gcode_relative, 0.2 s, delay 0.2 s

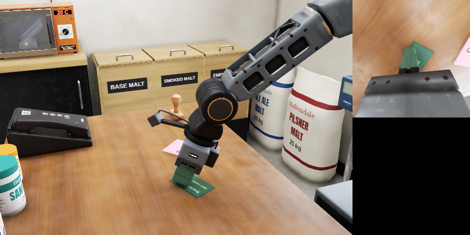R 228 505 20, 18 31 -93, 87 -50 0, 0. Camera -366 703 419, 88 -28 -39, -31 -95 -2

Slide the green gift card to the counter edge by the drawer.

G91 G1 X-4.4 Y-35.7 Z-0.2 A-0.7 B0.2 C-0.5 S1.2
